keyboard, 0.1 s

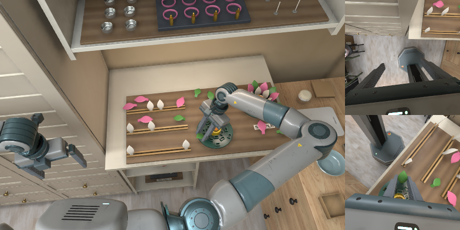R 90 1039 498, -33 91 -24, -58 0 81, 33. L -395 798 267, 0 100 0, 97 0 26, 128. Base. Camera 1120, -4 86 50, 100 4 0

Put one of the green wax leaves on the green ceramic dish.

R> x2
